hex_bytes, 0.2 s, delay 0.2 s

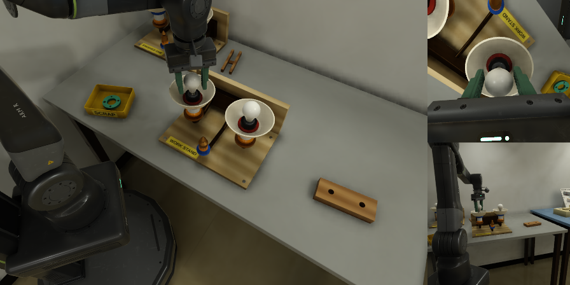R -44 479 503, 0 100 0, -96 0 -28, 51. Camera 661, 2 83 56, 100 -2 0

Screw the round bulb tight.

8028038007FF7F82AF88F
